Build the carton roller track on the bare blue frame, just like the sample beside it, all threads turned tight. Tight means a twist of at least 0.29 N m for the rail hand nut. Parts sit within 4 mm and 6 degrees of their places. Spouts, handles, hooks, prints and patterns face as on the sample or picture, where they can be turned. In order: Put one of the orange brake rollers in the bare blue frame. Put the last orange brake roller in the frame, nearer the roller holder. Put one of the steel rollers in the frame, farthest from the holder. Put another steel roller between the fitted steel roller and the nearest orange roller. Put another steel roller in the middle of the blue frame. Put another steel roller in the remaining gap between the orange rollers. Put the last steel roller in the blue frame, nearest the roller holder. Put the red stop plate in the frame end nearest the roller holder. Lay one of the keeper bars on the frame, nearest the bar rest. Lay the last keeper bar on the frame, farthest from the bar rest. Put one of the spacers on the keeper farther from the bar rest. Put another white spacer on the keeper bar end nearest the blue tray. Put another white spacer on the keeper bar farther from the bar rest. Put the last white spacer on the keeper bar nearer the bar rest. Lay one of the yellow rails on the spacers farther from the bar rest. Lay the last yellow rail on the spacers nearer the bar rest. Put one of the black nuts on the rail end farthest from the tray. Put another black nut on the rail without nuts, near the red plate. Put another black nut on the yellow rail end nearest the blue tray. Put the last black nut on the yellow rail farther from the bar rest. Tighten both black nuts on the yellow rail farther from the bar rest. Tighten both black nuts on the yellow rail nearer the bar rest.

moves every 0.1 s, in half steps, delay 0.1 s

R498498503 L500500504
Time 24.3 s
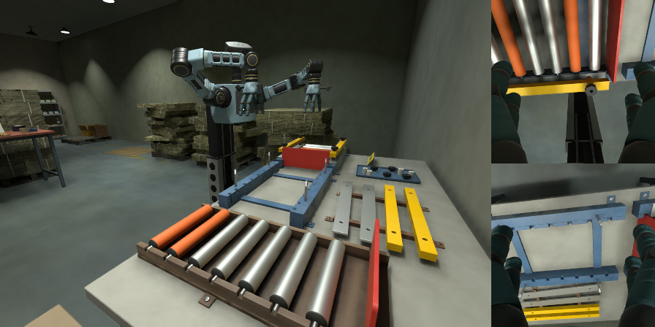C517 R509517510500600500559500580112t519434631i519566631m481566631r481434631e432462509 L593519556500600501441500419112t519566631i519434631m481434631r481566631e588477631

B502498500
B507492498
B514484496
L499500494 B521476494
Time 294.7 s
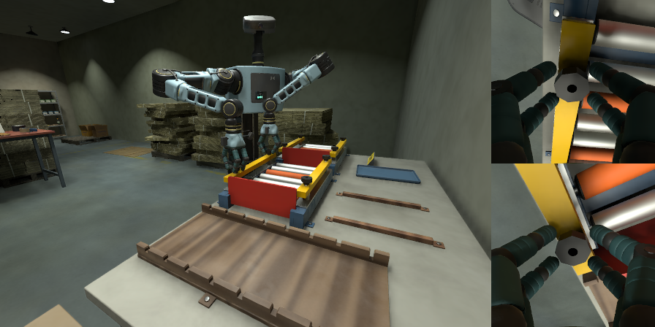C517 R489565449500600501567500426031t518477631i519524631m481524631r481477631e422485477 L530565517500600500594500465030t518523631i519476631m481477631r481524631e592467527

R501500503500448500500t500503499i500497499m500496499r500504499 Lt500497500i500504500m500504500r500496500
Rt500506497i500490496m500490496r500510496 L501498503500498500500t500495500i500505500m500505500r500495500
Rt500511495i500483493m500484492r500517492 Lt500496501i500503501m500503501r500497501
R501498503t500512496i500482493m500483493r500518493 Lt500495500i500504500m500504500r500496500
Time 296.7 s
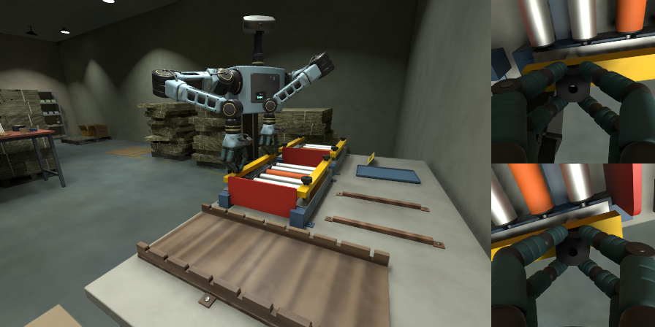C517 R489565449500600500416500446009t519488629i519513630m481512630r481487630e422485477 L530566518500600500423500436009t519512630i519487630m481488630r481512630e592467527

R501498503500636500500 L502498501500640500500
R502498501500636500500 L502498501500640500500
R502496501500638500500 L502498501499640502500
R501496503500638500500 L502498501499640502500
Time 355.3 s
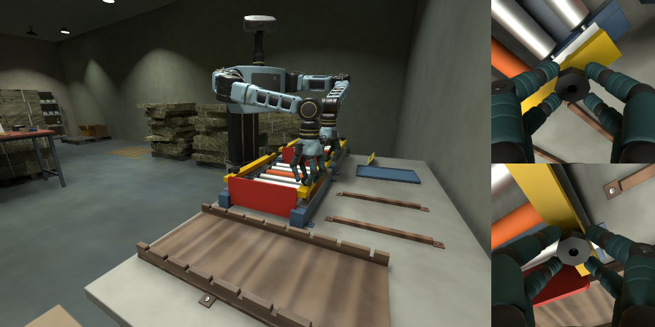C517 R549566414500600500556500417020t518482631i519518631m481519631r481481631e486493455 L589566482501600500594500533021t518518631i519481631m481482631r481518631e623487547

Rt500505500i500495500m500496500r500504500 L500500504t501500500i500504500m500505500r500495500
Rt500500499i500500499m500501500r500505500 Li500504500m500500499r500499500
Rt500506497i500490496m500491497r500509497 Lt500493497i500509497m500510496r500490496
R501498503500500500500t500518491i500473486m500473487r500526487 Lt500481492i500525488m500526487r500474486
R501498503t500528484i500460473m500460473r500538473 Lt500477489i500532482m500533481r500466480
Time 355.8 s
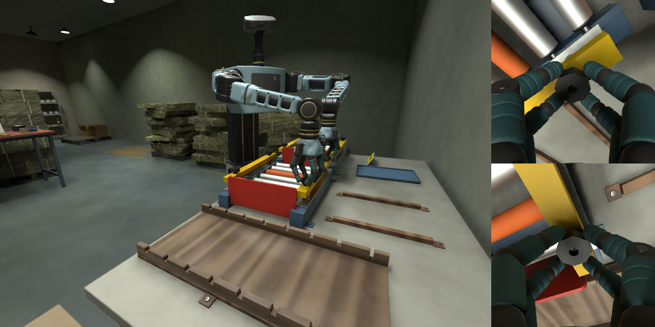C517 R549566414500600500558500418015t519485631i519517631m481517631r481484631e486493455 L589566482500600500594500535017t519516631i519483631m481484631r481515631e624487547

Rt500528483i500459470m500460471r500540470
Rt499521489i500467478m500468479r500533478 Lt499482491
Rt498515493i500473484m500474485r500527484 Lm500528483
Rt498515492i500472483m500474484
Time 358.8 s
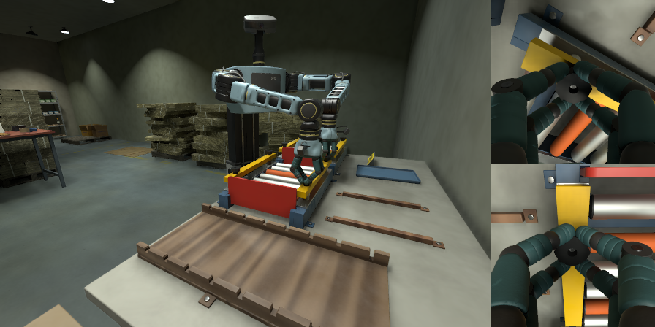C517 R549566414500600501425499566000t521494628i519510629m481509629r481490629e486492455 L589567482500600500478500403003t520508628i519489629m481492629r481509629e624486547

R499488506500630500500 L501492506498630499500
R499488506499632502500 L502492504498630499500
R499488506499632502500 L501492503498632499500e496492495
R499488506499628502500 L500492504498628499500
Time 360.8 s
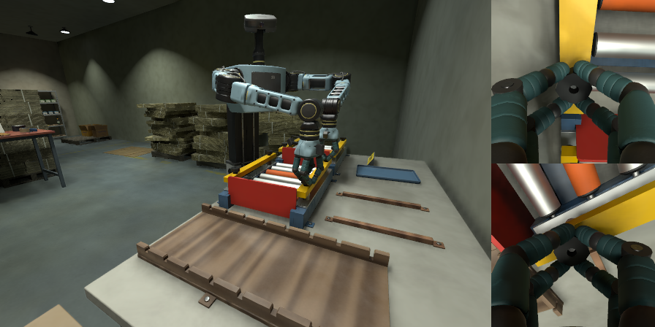C517 R549566414500600500583499555000t522495628i519510629m481508629r481490629e486492455 L589567482500600500412500548003t521508628i519489629m481493628r481509629e623485547

Rt498506496i500481490m500484491r500519490 L499492506500532500500
R496492507t497489502i500504500m500507501r500496500 L499492506500544500500
Rt497483504i500513502m500515503r500487502 L499492506500548500500
Rt497482503i500514501m500517502r500487501 L499492506500550500500
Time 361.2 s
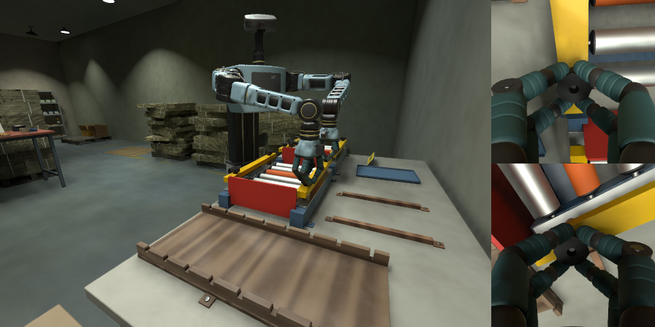C517 R549566414500600501583499555006t521490628i519512630m481510629r481487630e486492455 L590567482500600501421500562003t521508628i519489629m481493628r481509629e623485547

R498494508t498484502i500514501m500517502r500487502 L499492506500552500500
Rt499494501r500494501 L499492506500552500500
Rt500501500i500501500m500502500r500499500 L499492506500552500500
Ri500498500m500497500r500502500 L499492506500552500500
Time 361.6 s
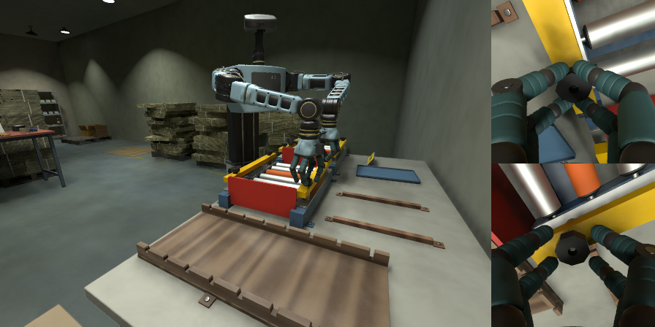C517 R549566414500600501583500556037t518473631i519526631m481527631r481475631e486492455 L590567482500600501442499582002t521507628i519488629m481493628r481509629e623486546

L499492506500550500500
L499492506500542500500
Rt500501500 L499492506500530500500
L499492506499524502500
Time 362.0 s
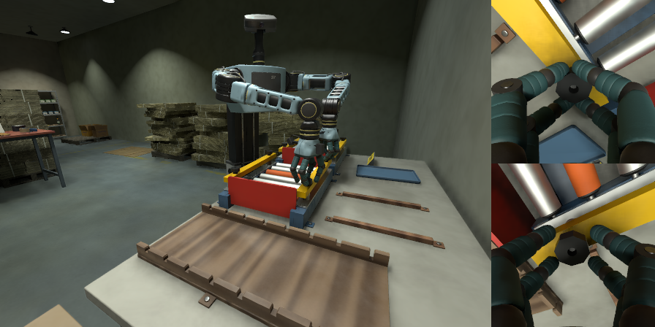C517 R549566414500600501583500556032t519476631i519524631m481524631r481477631e486492455 L590567482500600501465499594002t522506628i519488629m481494628r481509629e623486546

L498492508499520502500
L498492508500520500500
L498492508500520500500
L498492508500520500500
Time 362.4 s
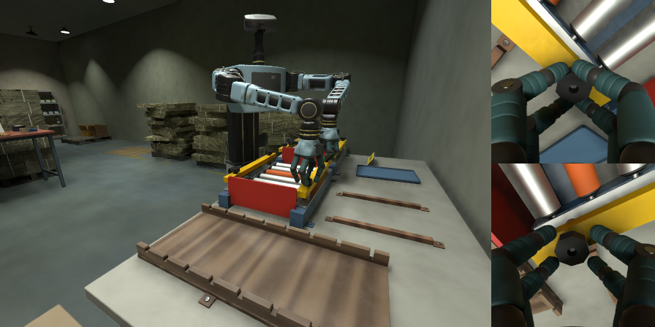C517 R549566414500600501583500556031t519477631i519524631m481523631r481477631e486492455 L590567482500600500474500596002t522506628i519488629m481494628r481509629e623486547

L498492508500518500500
L498492508500518500500
L498492508500520500500
L498492508500520500500
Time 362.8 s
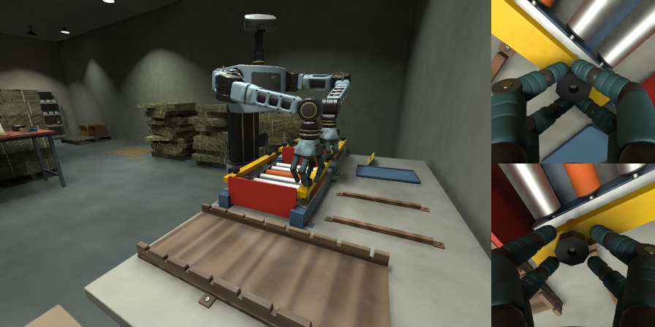C517 R549566414500600501583500556031t519477631i519524631m481523631r481477631e486492455 L590567482500600501484500599002t522506627i519488629m481494628r481509629e623486547

L498492508500520500500
L498492508500520500500
L498492508499520502500
L498492508499520502500
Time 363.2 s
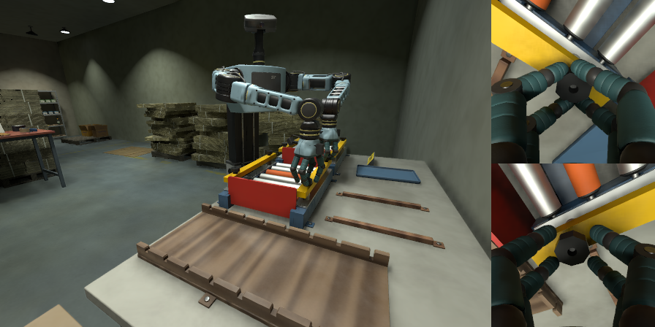C517 R549566414500600501583500556031t519477631i519524631m481523631r481477631e486492455 L590567482500600500493500600001t522505627i519488629m481494628r481509629e623486547

L498492508500520500500
L499498506500500500500
hold
hold
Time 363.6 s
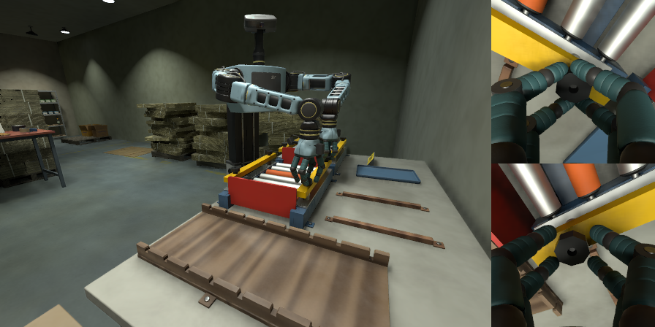C517 R549566414500600501583500556031t519477631i519524631m481523631r481477631e486492455 L590567482500600500498500600001t522505627i519488629m481495628r481509629e623486547

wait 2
L499496506t497479486m500533473r500463471
Lt497483490i500533478m500528480r500468478
L499494506t496499498i500515492m500509494r500487493
Lt496514503i500494501m500488502r500509501
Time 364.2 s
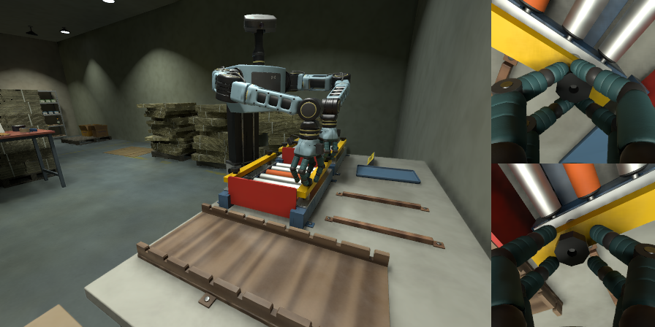C517 R549566414500600501583500556031t519477631i519524631m481523631r481477631e486492455 L590567482500600500496500600002t522505627i519488629m481494628r481509629e623486547

Lt496518504i500489502m500482503r500515502
Lt497519504i500488502m500481503r500516502
Lt497519503i500489501m500479503r500513502
Lt499506501m500484502r500504501
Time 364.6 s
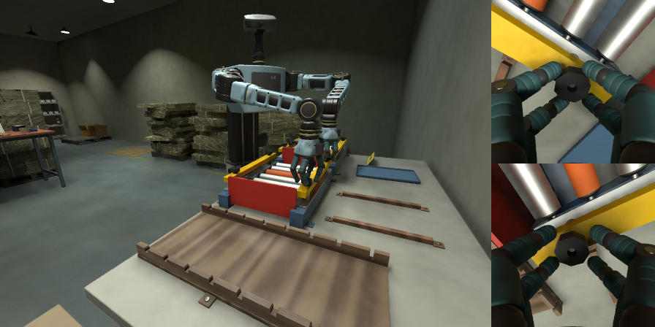C517 R549565414500600501583500556031t519477631i519524631m481523631r481477631e486492455 L590566483500600500496500600030t519523631i519478631m481480631r481522631e623486547

Lt500499500i500499500m500497500
Lt500496500i500502500m500503500r500498500
L501502498m500506500
L500502500i500502500m500504500
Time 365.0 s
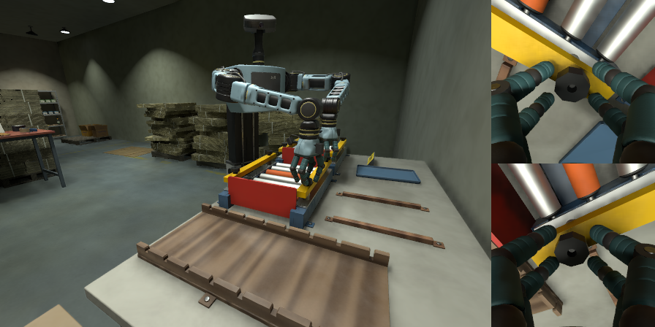C517 R549566414500600501583500556031t519477631i519524631m481523631r481477631e486492455 L589566482500600500497500600034t518525632i519475631m481473631r481524631e623486547

L500502500
hold
hold
R498496503t500499500i500501500m500501500r500499500 L499496502i500499500r500501500
R500486504t500487500i500513500m500513500r500487500 L500484504t500512500i500487500m500488500r500512500
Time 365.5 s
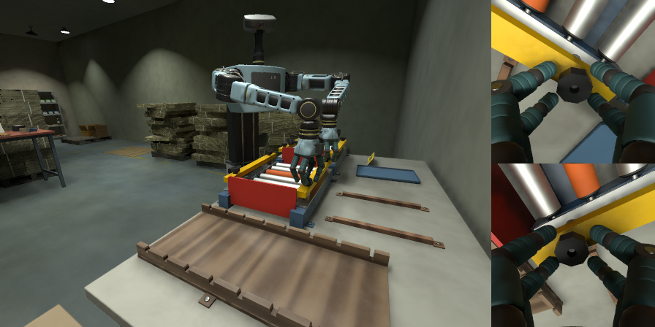C517 R549566414500600501583500556031t519477631i519524631m481523631r481477631e486492455 L590567482500600500497500600031t518524632i519476631m481476631r481524631e623486546

R500472504t500478500i500522500m500522500r500478500 L500470504500496500500t500522500i500478500m500478500r500522500
R500454504500498500500 L500450504500488500500
R498436503500496500500 L498434503500476500500t500511499
R495422509500496500500 L496420507500466500500
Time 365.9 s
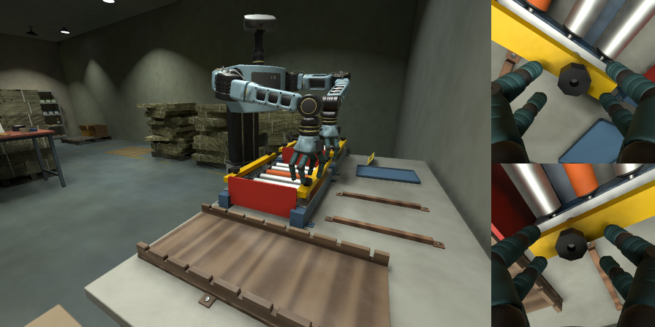C517 R549561414500600501583500556070t519457631i519542631m481542631r481458632e485490455 L590561482500600500493500600070t518544632i519458631m481458632r481542632e624483547

R489414514500494500500 L493412512500460500500
R482412526500494500500 L484412526500458500500
R474416538500492500500 L475418536500458500500
R468424548 L467430550500458500500
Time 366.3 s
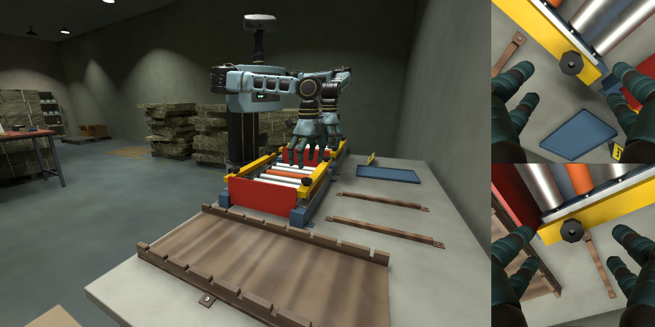C517 R547547417500600500581500559074t519455631i519545631m481545631r481455631e478483453 L588547484500600500471500596075t518546631i519455631m481455631r481545631e626476550

R465438553502494501500 L464442555500460500500
R467454550502494501500 L466458552502466501500
R473468540 L473470540502474501500
R483482527 L485484524
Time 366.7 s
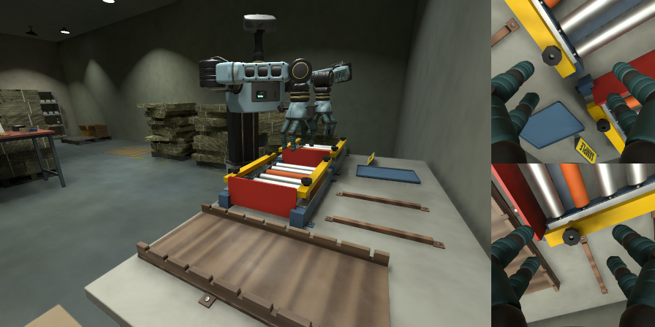C517 R542537425501600500579500562074t519455631i519545631m481545631r481455631e469480453 L582538492500600499451501587075t518546631i519455631m481455631r481545631e628472554

R492490514 L493492512
hold
hold
hold
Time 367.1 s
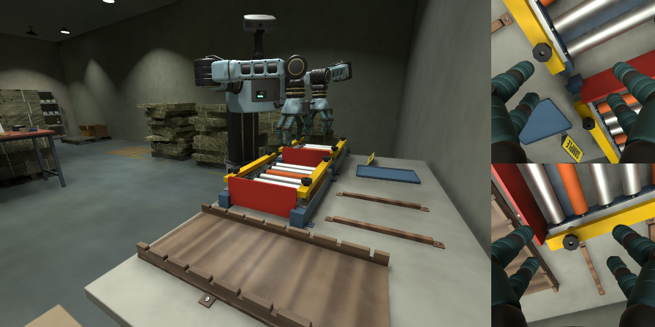C517 R540535427500600501578499562074t519455631i519545631m481545631r481455631e468480453 L581537494500600500447500585075t518546631i519455631m481455631r481545631e628471554

hold
hold
R499502502 L500498504
hold
L501498506
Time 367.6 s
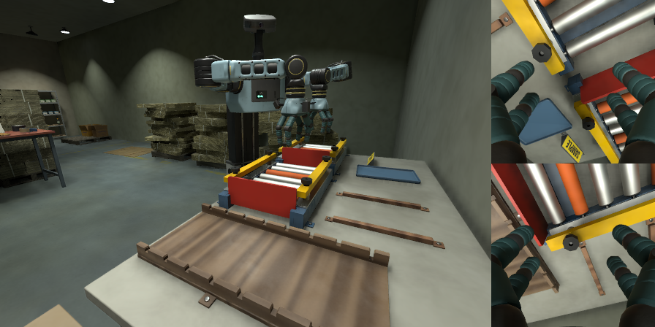C517 R540536427500600501578499562074t519455631i519545631m481545631r481455631e468480453 L581537494500600500447500585075t518546631i519455631m481455631r481545631e628471554

hold
R501500503
hold
L498500503
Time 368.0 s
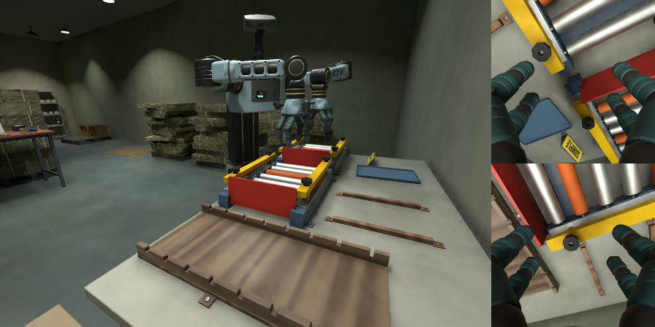C517 R540536426500600501578499562074t519455631i519545631m481545631r481455631e468480453 L581536494500600500447500585075t518546631i519455631m481455631r481545631e628471554

hold
hold
hold
hold
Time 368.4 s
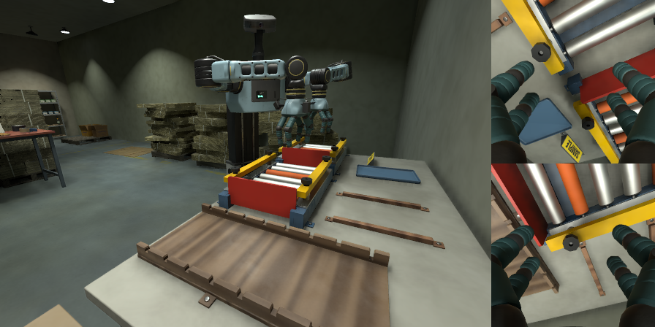C517 R540536426500600501578499562074t519455631i519545631m481545631r481455631e468480453 L581537494500600500447500585075t518546631i519455631m481455631r481545631e628471554

hold
hold
hold
hold
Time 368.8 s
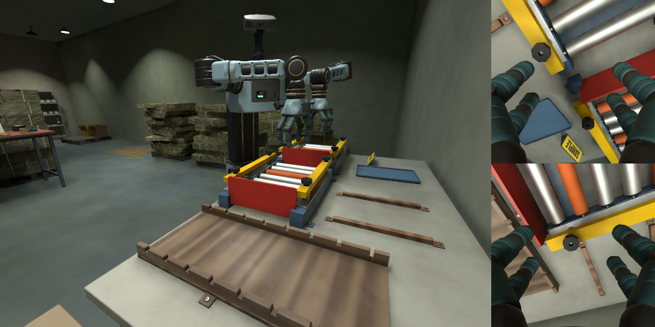C517 R540536426500600501578499562074t519455631i519545631m481545631r481455631e468480453 L581537494500600500447500585075t518546631i519455631m481455631r481545631e628471554

done
